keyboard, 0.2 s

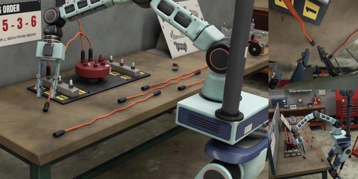R -293 587 1515, -4 89 -46, 99 -1 -11, 36. Base. Camera 659, 2 35 94, 100 -5 0

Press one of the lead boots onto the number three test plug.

> a1 f3 w1
